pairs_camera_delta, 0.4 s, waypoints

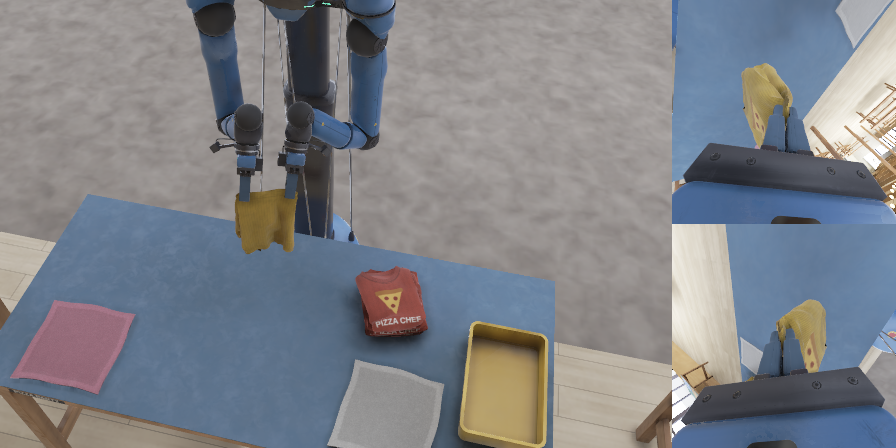R -258 -78 1841, -9 95 31, -13 -32 94, 8. L -131 -87 1850, -15 94 29, 13 31 -94, 7. Base. Camera 1691, 1 -64 -77

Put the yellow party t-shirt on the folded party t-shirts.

R: position x=+4 y=+0 z=-1 rotation rx=-0.2 ry=-0.5 rz=+0.4 grip=-3 | L: position x=+4 y=+0 z=+0 rotation rx=+0.0 ry=-0.3 rz=+0.2 grip=-2 | base forward=-6 left=+70 turn_left=-0.2
